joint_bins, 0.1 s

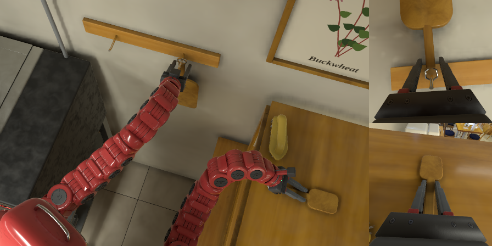R joints 53 24 -24 17 -73 -35 -148, 550 -640 1385, 0 -81 -59, -100 0 0, 23. L joints -21 34 -7 6 -30 -24 31, 857 -125 1461, 87 0 -50, 0 100 0, 44. Torso joints 886. Camera 65 -344 2834, 39 10 -92, 29 -96 2

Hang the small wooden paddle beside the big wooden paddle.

129 130 128 127 134 127 129 0 130 124 124 136 124 122 121 142 128
